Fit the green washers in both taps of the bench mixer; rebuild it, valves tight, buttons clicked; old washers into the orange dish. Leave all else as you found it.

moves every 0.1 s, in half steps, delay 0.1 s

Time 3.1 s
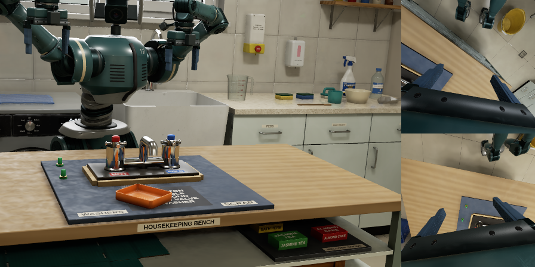C512 R389538684500600500570500572110e338500737 L488551747500600500569500572110e515508817

hold
B501499504
B503495516
B505490531
B508485546
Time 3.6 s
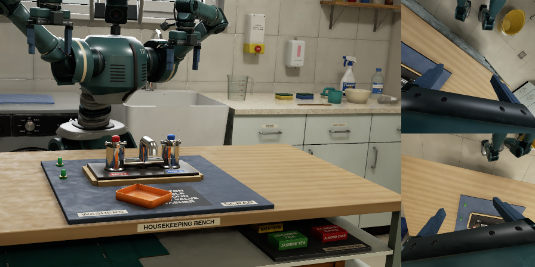C512 R395538681500600499566500575110e342500732 L491551749500600500566500575110e514508819

B510482558
B512479566
B513478570
B513478571
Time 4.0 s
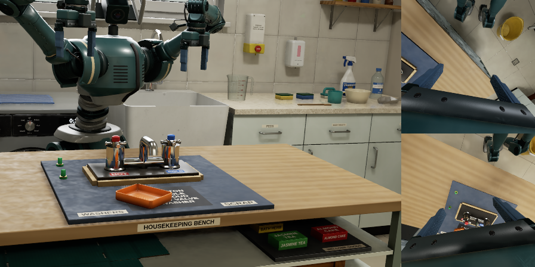C512 R420538670500600500551500586110e358500710 L501551755500600500551500586110e511508828

B513479568
B511481561
B509484550
B507488537
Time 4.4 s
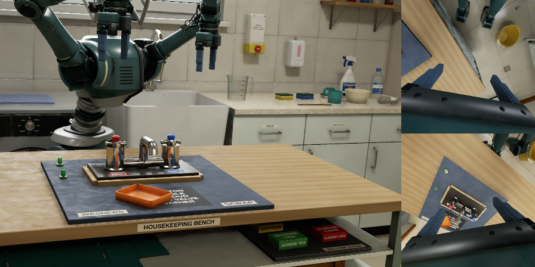C512 R447538664500600500534500594110e378500692 L510551763500600500534500594110e506508837

B504493523
hold
hold
hold
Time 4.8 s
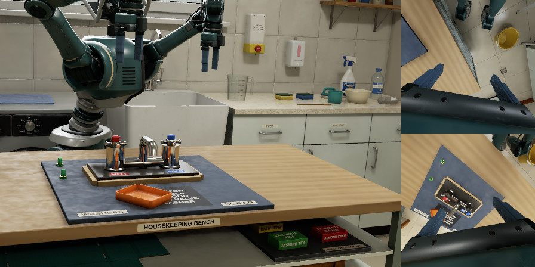C512 R452538664500600500530500595110e383500688 L512551765500600500530500595110e505508838

hold
hold
hold
R498514476500512500460
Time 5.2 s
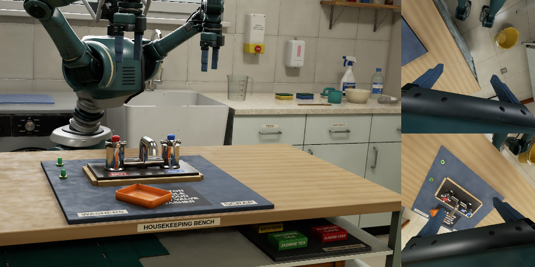C512 R452538664500600500530500595110e383500688 L512551765500600500530500595110e505508838

R493528448500526500460
R490542424500536500460
R490550411500544500460
R489554404500548500460e523516478
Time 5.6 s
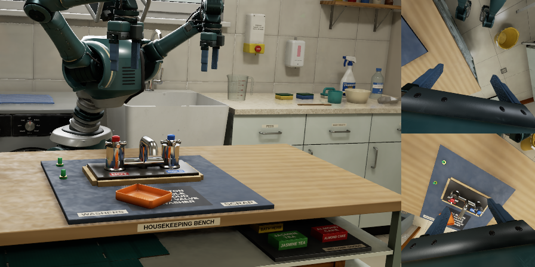C512 R451547649500600500553500585077e385503684 L512551765500600500530500595110e505508838

R489558407500548500461
R491568418497550500500
R492582433497552500500
R495592457500550500500
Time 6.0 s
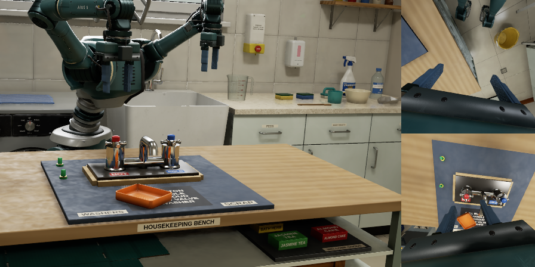C512 R449562631500600500581500559045e390509679 L512551765500600500530500595110e505508838

R499596480500546500500e505520485
R500580494498532501500
R500554500497516500500
R500526500
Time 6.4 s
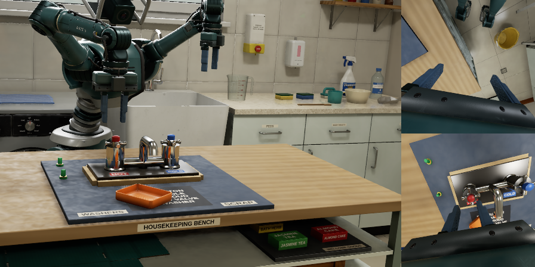C512 R448579629500600500593500537038e390512676 L512551765500600500530500595110e505508838

R500508500
hold
hold
hold
R505514503
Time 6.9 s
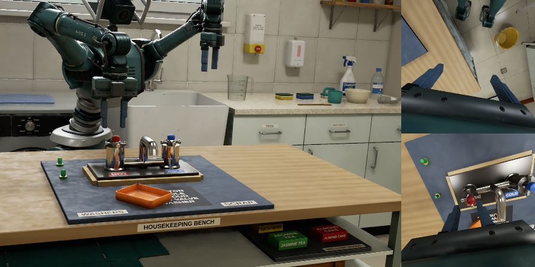C512 R448580629500600500593500537038e390513676 L512551765500600500530500595110e505508838

R510530505
R510534505
R505526503
R501522502
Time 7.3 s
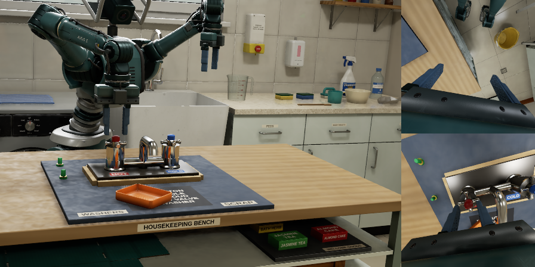C512 R450586630500600500593500537038e391515674 L512551765500600500530500595110e505508838

R500520500
R500514500
hold
hold
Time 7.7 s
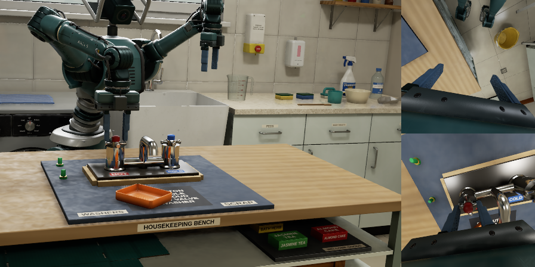C512 R450589630500600500593500537038e391516674 L512551765500600500530500595110e505508838

hold
R500498500500500500462
hold
hold
hold
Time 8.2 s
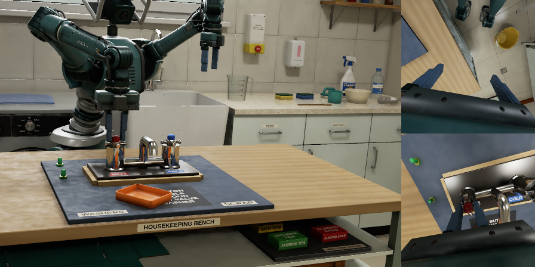C512 R450589630500600500593500537021e391516674 L512551765500600500530500595110e505508838

hold
hold
R500494500
R500484500
R500472500
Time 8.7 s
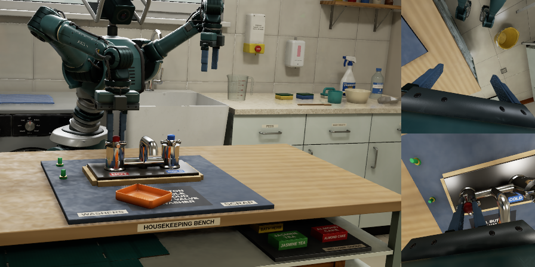C512 R450589630500600500593500537020e391516674 L512551764500600500530500595110e505508838

R500460500500500500500e505482509
R493462511
R484472527
R472486547
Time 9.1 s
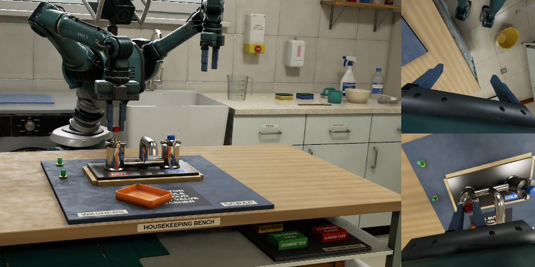C512 R449581632500600500593500537020e389512677 L512551765500600500530500595110e505508838

R462516569
R455542580e447478537
R452550583
R454550582
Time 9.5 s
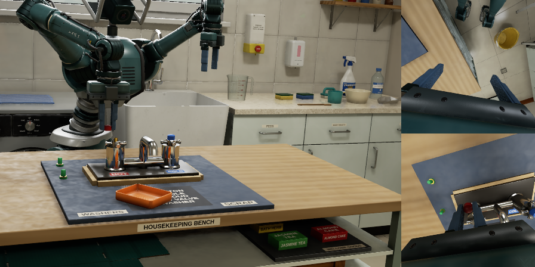C512 R440587648500600499593500538020e378507684 L512551765500600500530500595110e505508838

R455552580
R462564569501502502500
R472580550
R483582530
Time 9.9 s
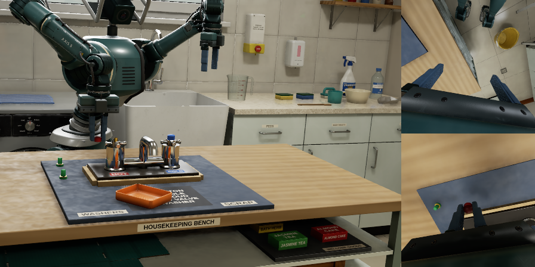C512 R431601663500600500593500537020e373506689 L512551765500600500530500595110e505508838

R492570512
R497550503
R500534500
R500520500
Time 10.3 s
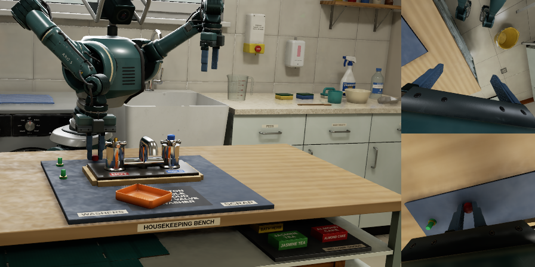C512 R430613665500600500593500537020e376509684 L512551765500600500530500595110e505508838

R500508500
hold
hold
R500504500500500500540
R500502500500500500540
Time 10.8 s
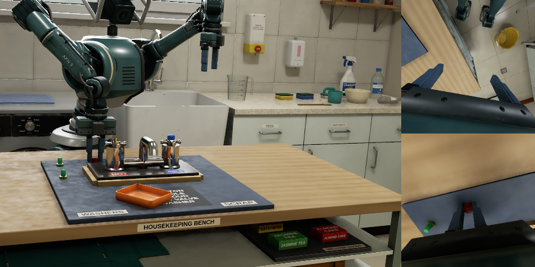C512 R430614665500600500593500537020e376509684 L512551765500600500530500595110e505508838

R500500500500500500540
R499490498500500500540
R502468499500500500536e493482516
R503442495e485474529
